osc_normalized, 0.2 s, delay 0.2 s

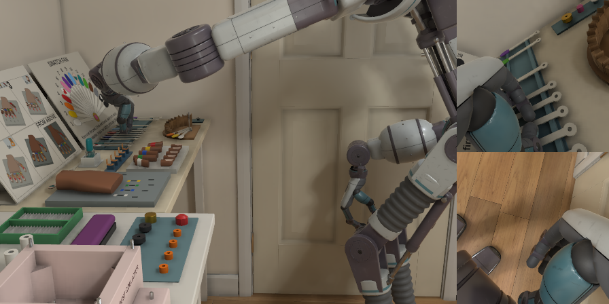R 166 -155 446, -62 -13 -77, 75 17 -63, 37, tips 21 29 153, 30 87 155, 6 87 154. L 856 318 789, 2 -3 -100, -57 82 -3, 0, tips 24 -46 133, 27 -70 135, 9 -54 88. Base. Camera -383 1488 1204, 55 -79 -28, -82 -57 -2

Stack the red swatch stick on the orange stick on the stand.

[0.000, 0.000, 0.000, 0.000, 0.000, 0.000, 0.38, 0.000, 0.000, 0.000, 0.000, 0.000, 0.000, 0.000, 0.000, 0.000, -0.002, 0.003, 0.064, 0.000, 0.000, 0.000, 1.00, 0.000, 0.000, 0.000, 0.000, 0.000, 0.000, 0.000, 0.000, 0.000, 0.000, 0.000, 0.000]
